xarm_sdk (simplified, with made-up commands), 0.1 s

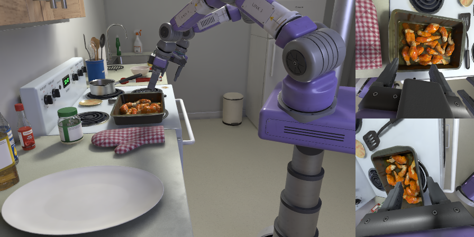R 658 -212 169, 35 20 -91, -79 -46 -41, 56. L 629 -12 189, 42 -1 -91, 36 -92 17, 75. Camera 19 975 475, 42 -83 -37, -90 -44 -3
right.set_servo_cartesian([658.3, -212.1, 168.8, -156.0, -0.1, -59.8])
right.set_gripper_position(509)
left.set_servo_cartesian([628.9, -11.7, 189.4, 169.2, -22.5, 25.8])
left.set_gripper_position(677)

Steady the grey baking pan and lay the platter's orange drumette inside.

finish()
